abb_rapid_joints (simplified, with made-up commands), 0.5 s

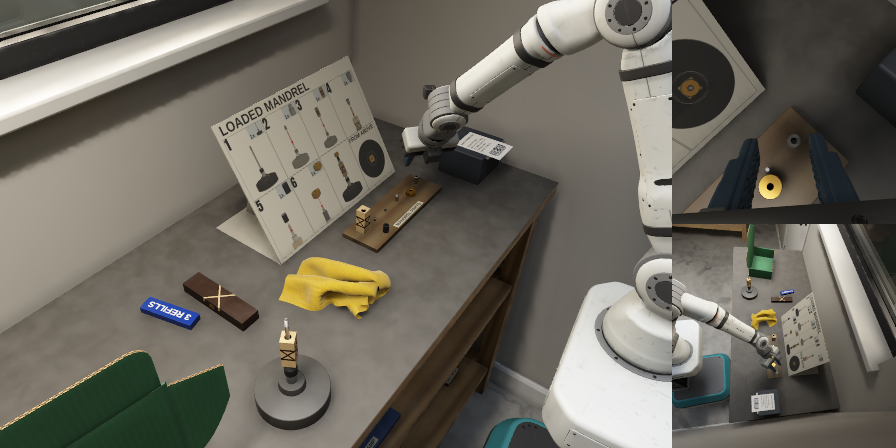R joints 14 22 116 -55 21 -100, 595 -195 92, 39 -39 -84, -71 -71 0, 38. Torso joints 465. Camera 190 775 752, 42 -65 -63, -84 -54 0
MoveAbsJ [13.6,22.4,116.1,-54.5,20.7,-100.2], v10, fine, tool0;
g_MoveTo 37.5;
Set_torso [465.3];

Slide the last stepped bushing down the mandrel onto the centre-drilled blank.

MoveAbsJ [15.1,23.7,114.5,-57.5,20.8,-96.8], v50, fine, tool0;
